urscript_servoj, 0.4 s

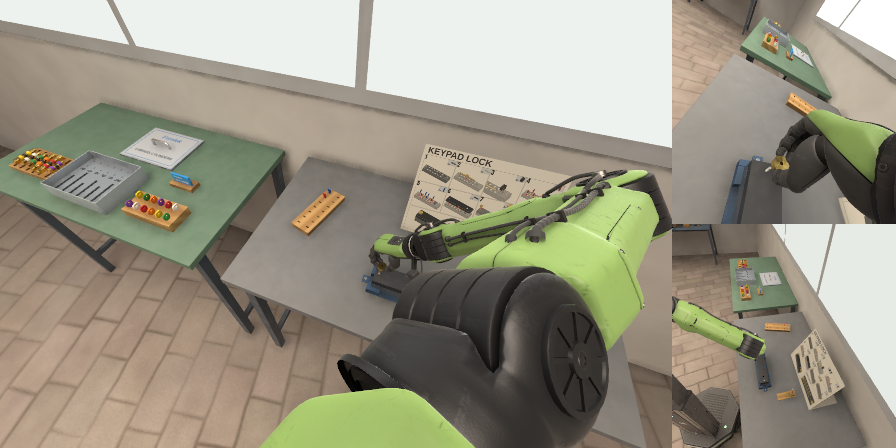R joints -53 74 103 -12 72, 292 -440 108, 0 0 -100, 100 4 0, 16, tips 16 32 124, 24 65 125, 6 62 125, -10 43 56. Torso joints 912. Base. Head -46 52. Camera 104 -54 811, 43 -45 -78, -72 -70 0
servoj([-0.9335, 1.2851, 1.8059, -0.2080, 1.2510])
rq_move(213)
set_thumb([0.016, 0.032, 0.124])
set_index([0.024, 0.065, 0.125])
set_middle([0.006, 0.062, 0.125])
set_ring([-0.010, 0.043, 0.056])
set_torso([0.912])
set_base([0.000, 0.000, 0.0000])
set_head([-0.7990, 0.8999])

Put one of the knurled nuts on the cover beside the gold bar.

servoj([-0.9331, 1.2823, 1.8050, -0.2097, 1.2506])
rq_move(252)
set_thumb([0.016, 0.047, 0.119])
set_index([0.023, 0.057, 0.122])
set_middle([0.006, 0.054, 0.121])
set_base([-0.001, 0.000, 0.0163])
